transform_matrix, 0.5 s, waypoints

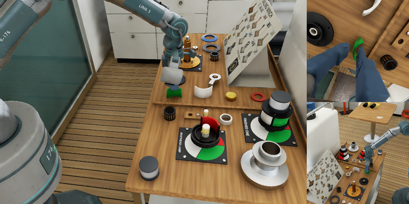R 663 135 57, 0 -1 -100, -20 -98 1, 22. Camera 473 -624 634, 10 76 -64, 98 -19 -7
matrix: 0.979 -0.203 -0.003 0.663 -0.203 -0.979 -0.011 0.135 -0.001 0.011 -1.000 0.057; gripper: 0.022

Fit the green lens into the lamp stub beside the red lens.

matrix: 0.979 -0.203 -0.003 0.663 -0.203 -0.979 -0.011 0.137 -0.001 0.011 -1.000 0.031
